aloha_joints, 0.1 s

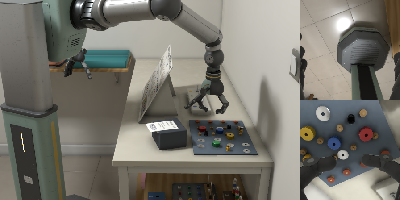R joints 55 113 -88 99 -58 8 -7, 206 -679 101, 0 0 -100, 7 100 0, 33, tips 0 -28 129, 23 103 129, 0 23 131, -23 103 129. L joints 94 36 -116 112 -67 -5 -106, 454 171 75, 0 0 -100, 0 -100 0, 126, tips 0 76 145, 23 -74 147, 0 -74 147, -23 -74 147. Torso joints 777. Base. Camera -1171 -1075 721, 83 41 -37, 44 -90 -1
[1.640, 0.627, -2.019, 1.951, -1.169, -0.095, -1.849, 1.00, 0.000, 0.076, 0.145, 0.023, -0.074, 0.147, 0.000, -0.074, 0.147, -0.023, -0.074, 0.147, 0.961, 1.975, -1.529, 1.733, -1.011, 0.139, -0.130, 0.26, 0.000, -0.028, 0.129, 0.023, 0.103, 0.129, 0.000, 0.023, 0.131, -0.023, 0.103, 0.129, 0.777, 0.000, 0.000, 0.000]

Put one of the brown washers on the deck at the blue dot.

[1.640, 0.627, -2.019, 1.951, -1.169, -0.095, -1.849, 1.00, 0.000, 0.076, 0.145, 0.023, -0.074, 0.147, 0.000, -0.074, 0.147, -0.023, -0.074, 0.147, 0.958, 1.909, -1.507, 1.712, -1.026, 0.116, -0.064, 0.24, 0.000, -0.025, 0.129, 0.023, 0.102, 0.129, 0.000, 0.022, 0.131, -0.023, 0.102, 0.129, 0.777, 0.000, 0.000, 0.000]
